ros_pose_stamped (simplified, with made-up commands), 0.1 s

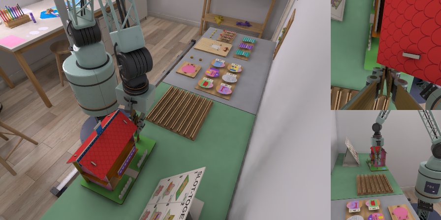R 41 -585 120, -4 5 -100, -58 81 7, 3. Base. Camera -133 -1080 790, 37 57 -73, 85 -52 2
pose: {position: {x: 0.0415, y: -0.5851, z: 0.1201}, orientation: {x: 0.306, y: -0.951, z: -0.032, w: 0.013}}
gripper: {position: 0.0031}
base: {forward: 0.0000, left: 0.0000, turn_left: 0.000}

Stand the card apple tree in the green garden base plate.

pose: {position: {x: 0.0361, y: -0.5790, z: 0.1192}, orientation: {x: 0.307, y: -0.952, z: -0.008, w: 0.001}}
gripper: {position: 0.0000}
base: {forward: 0.0001, left: 0.0001, turn_left: 0.000}
